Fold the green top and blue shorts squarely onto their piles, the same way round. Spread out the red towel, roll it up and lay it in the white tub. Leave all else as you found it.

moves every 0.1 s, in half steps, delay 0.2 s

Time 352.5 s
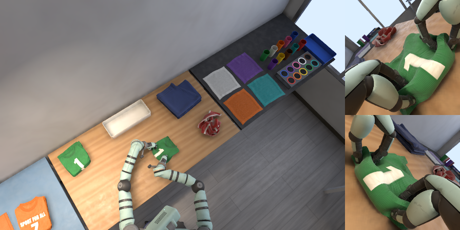C567 R507967355496598517547487587007t514529603i517548605m503550603e568932299 L489967376517599495410513458005t514472604i518454605m503456605e441935300

Ri499475488
Rt504532483m501491497 Lt504464480i498523488m501511494
Ri499474487m501490497
hold
Rt504533482i498474486m500490496 Lt504463479
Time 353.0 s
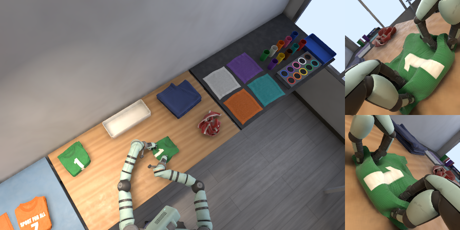C567 R507967355496598517547486587007t514529603i517547605m503550603e568932299 L489967376517598495410513458004t514471604i518454605m504456604e442935300

Rt504534482 Lm498511494
Ri498474486
Rm500490496
Li498523487
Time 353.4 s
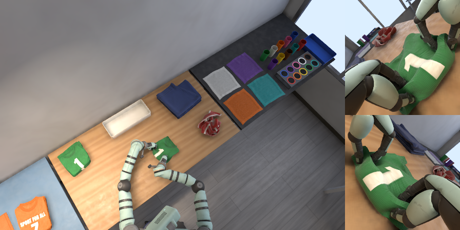C567 R507967355496598518547486587007t514528604i518547606m504549604e568932299 L489967376517598495410513457004t514472605i518455605m505457604e442935300

Rt504535481 Lm501512494
Ri498474486m501490495
hold
Ri498473486 Lt504462479
hold
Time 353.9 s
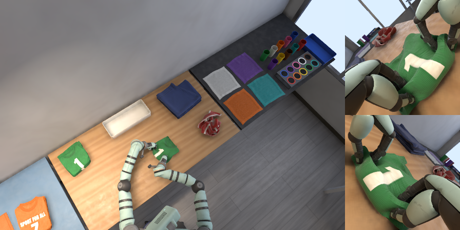C567 R507967355496598518547486587007t514528604i518546606m503548604e568932299 L489967376517598495410513458003t514472605i518455605m502458604e442935300

hold
Ri498473485m500489495 Li498524487
hold
Rt504536480
hold
L501506498t505461479
hold
hold
Lm502512493
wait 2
Lt504461478
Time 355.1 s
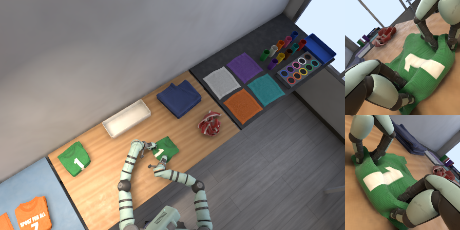C567 R507967355496598518547486587007t514528604i517546606m503548604e568932299 L489967376517598495410513458003t514472605i518455605m503458605e442935300

hold
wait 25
R501496498500500500500 L502492496499500497500
R501482498503500499500 L504480497
R503474499t504537480 L504472497502500496500
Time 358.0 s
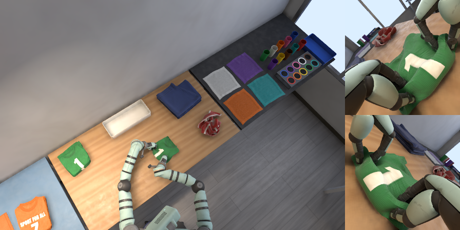C567 R507967355496598518547486587007t514528604i517546606m503548604e568932299 L489967376517599495410513458003t514472605i518455605m505457605e442935300

R504466497503500499500 L503466495
R503464495504500497500 L501466494502498496500
R504468496504500497500i498472485 L503466495502498496500
R504470497503498499500 L502468496502500496500
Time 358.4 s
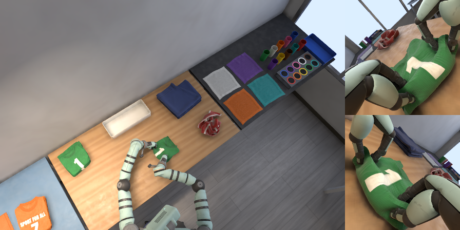C567 R507962356497598519547484587006t514528604i517546606m503547604e568930299 L490962376519598496411515458003t514471605i518455605m505457605e440933300

R503468499503498499500m501489495 L502468496502500496500
R504468497503500499500t504537480 L503468495502500496500
R504468497504500497500 L503468495502498496500
R504468497504500497500t504538479i497472484 L502468496502498496500
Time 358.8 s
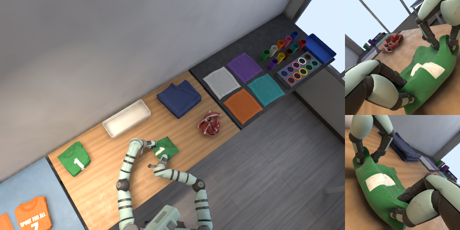C567 R508956356498598522546482587006t514528604i517546606m503547604e568926300 L490955376522598497412518457003t514471605i518455605m505457605e440931300

R504468497503500499500 L502468496502500496500
R504470497503500499500 L502468496502500496500m499513493
R504470497504500497500m501489494 L502470496502500496500
R504468497504500497500 L503470495502500496500
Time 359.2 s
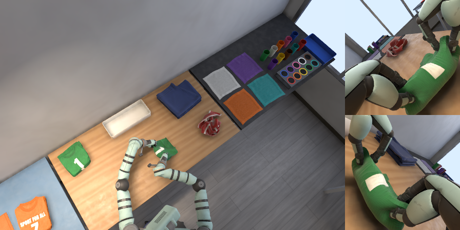C567 R508949356499597524546479586006t514528605i518546606m503547605e568923300 L490949376524597499412522457003t514471605i518455605m505457605e439928301

R504470497503498499500 L503470495500498496500
R504480497 L502480496
R502492496502500501500 L502492496500500500500
hold
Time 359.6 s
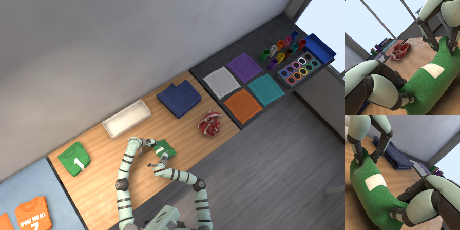C567 R509943356501596526545476586006t515528605i518546606m505547605e568920300 L490942376527596500413525457003t514471605i518455605m504457605e439926301

R502498496
hold
hold
R504496497
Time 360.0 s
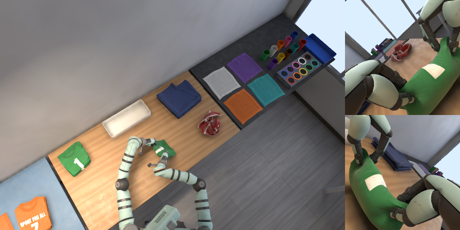C567 R509942356500596527545476586006t515528605i518546606m505547605e568919300 L490942376527596499413525457003t514471605i518455605m504457605e439925301

hold
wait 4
R508478497503498499500 L507478495502498496500
R516458499506494496500 L512458495504494496500
R518452500506494496500 L512450495504494496500
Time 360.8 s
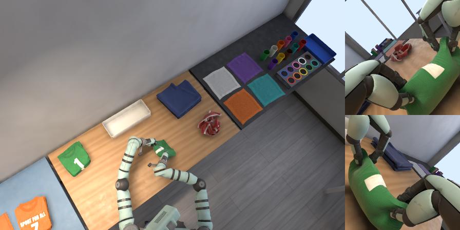C567 R509942356500596527545476586006t515528605i518546606m505547605e568919300 L490942376527596499413525457003t514471605i518455605m504457605e439925301

R516452499506494496500 L512452495503494495500
R516452499506494496500 L511454496504494493500
R515454501506494496500 L511454496505494494500
R515454501506494496500 L512452495505494494500
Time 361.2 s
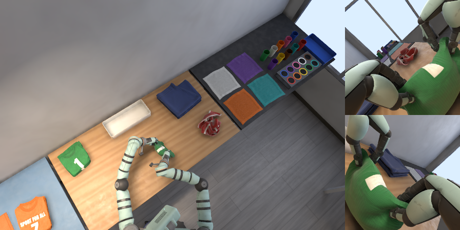C567 R512933357501595531541471587006t515528605i518546606m505547605e571915300 L493933376531595503416529454003t514471605i518455605m504457605e439922301

R516452499505494498500 L512452495504494493500
R516452499505494498500 L512452495503494495500
R518456500506494496500 L513454496503494495500
R526464506505490498500 L519464498504490496500e506482501
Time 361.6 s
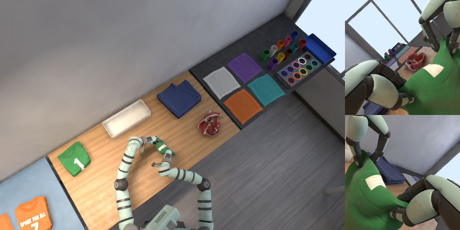C567 R515923358502593536536466587006t515528605i518546606m505547605e574911299 L495923377536593508420535451003t514471605i518455605m504457605e438919301

R534472513504486500500 L527474500504486497500
R537478516503484499500 L530476499503484499500
R538478517503482499500 L531478500501482498500
R539478515502482501500 L529478501501482498500
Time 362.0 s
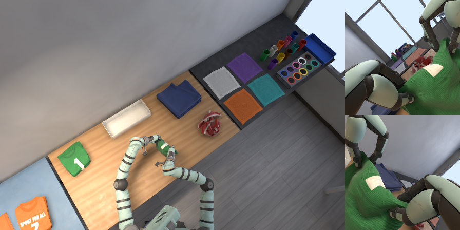C567 R520915360500592539529462588006t516528605i518546606m505547605e580909298 L499915377537592513425538446003t514471605i518455605m504457605e438916300

R538478514502484501500 L530476499503484499500
R537478516504484500500 L530476499504484497500
R537476516504484500500 L530478499501484498500
R537478516502484501500 L529478501501484498500
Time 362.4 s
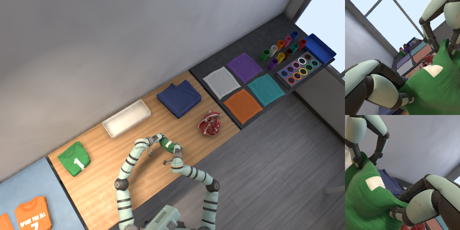C567 R528911364495592540517461591006t516528605i518546606m505547605e589910297 L506911378536591518433539437003t514471605i518455605m504457605e440913300

R537478516502484501500 L530478502503482499500
R537476516503482499500 L531476500503482499500
R538476514503482499500 L530476499501484498500
R537478516502484501500 L530478499503484499500
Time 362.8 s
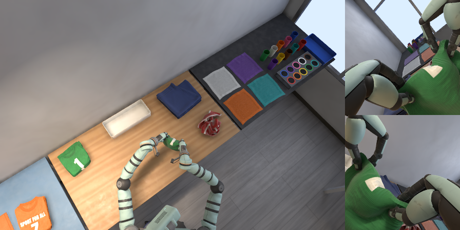C567 R536907369490591541506460591006t517528605i518546606m505547605e596911295 L512907379534591524442540430003t514471605i518455605m504457605e444909301

R537478516502484501500 L529478501504482497500
R537478516503484499500 L527478500502482496500i497525486
R537478516504484500500 L527476500501484498500
R535478515504484500500 L529478501503484499500
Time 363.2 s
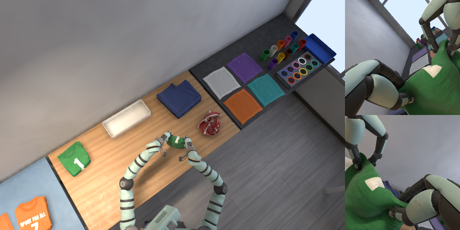C567 R544902373485590540494458591005t517528605i518546606m505546604e602911293 L519902381532590529452542423003t513471605i518455605m504457605e449905301

R533478514503484499500 L528478498503484499500
R519484507 L514486498
R504492500 L504494497
hold
